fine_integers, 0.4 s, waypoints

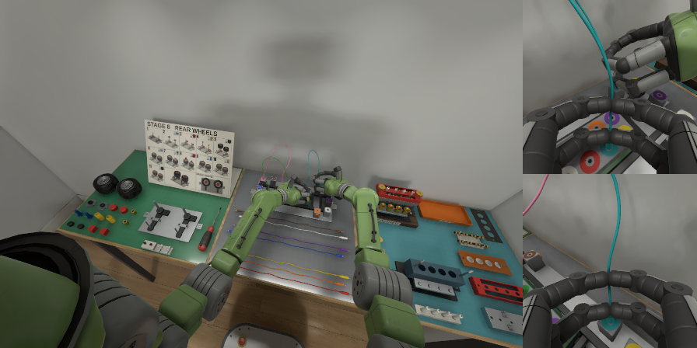R 742 -113 942, 72 53 -46, 60 -80 1, 0, tips 18 -7 132, 18 5 133, -18 6 131, -18 -7 131. L 663 -50 943, 70 -56 -45, -63 -78 0, 0, tips 18 7 132, 18 -6 132, -18 -7 131, -18 7 131. Base. Camera 102 17 1634, 65 14 -74, 21 -98 0
74237,-11253,94229,-23132,-7763,-14182,0,1826,-695,13179,1842,494,13279,-1842,634,13122,-1842,-685,13089,66250,-4984,94296,22783,-8069,14038,0,1808,671,13151,1842,-552,13246,-1842,-652,13133,-1842,681,13120,0,0,0

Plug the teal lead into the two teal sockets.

74147,-11246,93920,-23204,-7751,-13935,965,1827,-1381,13051,1842,1363,13040,-1842,1426,13051,-1842,-1404,13073,66221,-4983,94060,22899,-8113,13812,937,1808,1394,13055,1842,-1373,13048,-1842,-1404,13060,-1842,1386,13048,-17,-8,-1
